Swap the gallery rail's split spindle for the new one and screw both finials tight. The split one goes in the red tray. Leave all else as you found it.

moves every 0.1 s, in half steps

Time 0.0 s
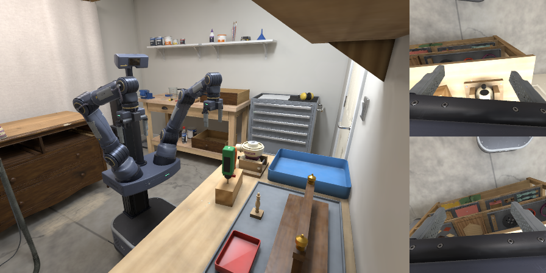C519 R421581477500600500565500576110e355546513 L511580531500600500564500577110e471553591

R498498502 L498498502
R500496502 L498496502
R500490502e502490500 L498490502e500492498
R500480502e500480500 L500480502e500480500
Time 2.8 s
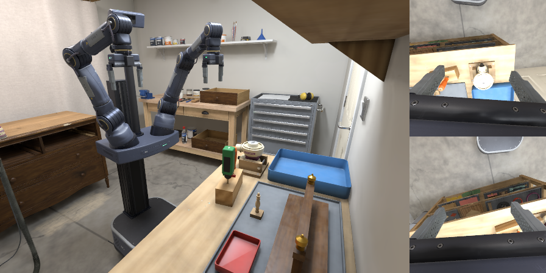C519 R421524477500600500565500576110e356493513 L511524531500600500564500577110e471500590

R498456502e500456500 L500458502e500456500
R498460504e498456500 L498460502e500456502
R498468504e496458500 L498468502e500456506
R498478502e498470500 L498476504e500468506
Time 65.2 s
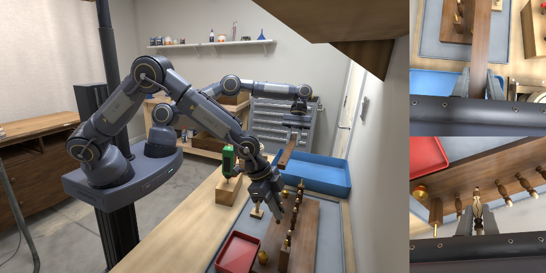C519 R553605379544589488561480576015e465507401 L592586464476587458413499549026e529528505

R474508492534522498500
R474508492534522498500
R474508492534524500500
R474510494532524502500
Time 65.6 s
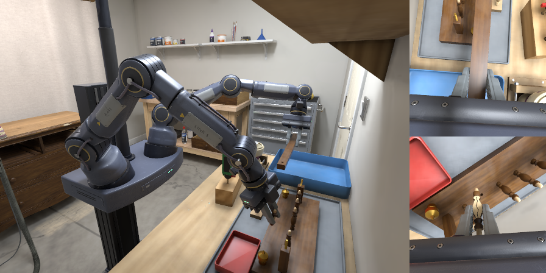C519 R548607378543590502573463558015e461507391 L592586464476587458413499549026e529528505

R474508492532522502500
R472508492532522502500
R472508490534524504500
R474508492534522504500
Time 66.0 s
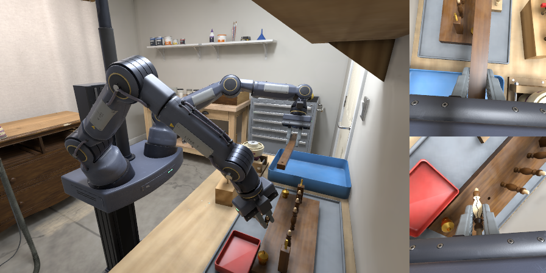C519 R544609376543589514581455539015e457509382 L592586464476587458413499549026e529528505

R476506492532522504500
R474506494532522506500
R474506494532522508500
R474506492534522510500
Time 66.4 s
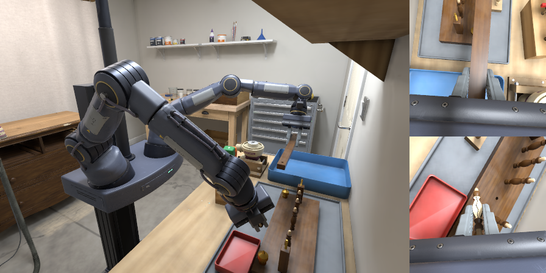C519 R538611375542586529588453511015e454511374 L592586464476587458413499549026e529528505

R474508492532520510500
R474508492532520510500
R474506494532520510500
R474506492532522512500
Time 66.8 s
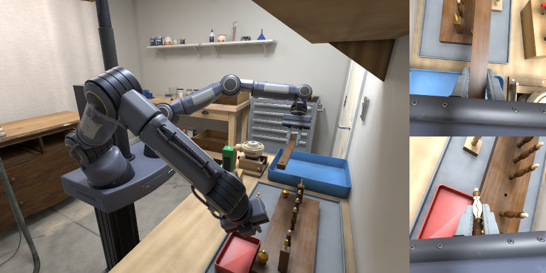C519 R533612373541581543591460487015e451515368 L592586464476587458413499549026e529528505

R474506492532520514500
R474506492532518514500
R474506494532518516500
R474506494532520516500
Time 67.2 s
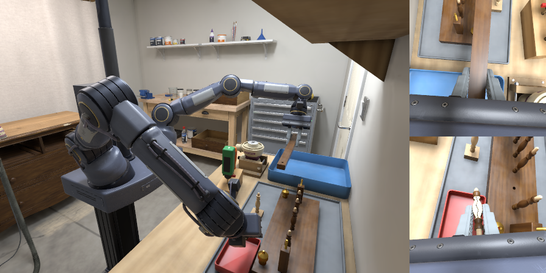C519 R528614371539574555591476467015e450519363 L592586464476587458413499549026e529528505

R472506492532518516500
R474506492530516516500
R476504492528514516500
R482504496522512514500
